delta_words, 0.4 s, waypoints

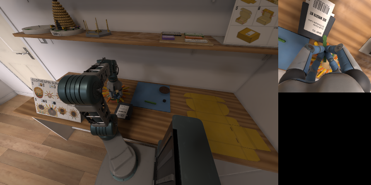R -172 527 505, 0 100 1, -84 -1 55, 8, tips 0 -13 158, 14 0 158, 0 14 158, -13 0 158. Base. Head -78 44. Camera 674, 0 69 72, 100 0 0

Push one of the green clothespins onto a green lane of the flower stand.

R left 49 down 24 near 38 tipnear 1 cw 12 close 8t500512493i481500489m500481489r519500489 B500500500 E500500
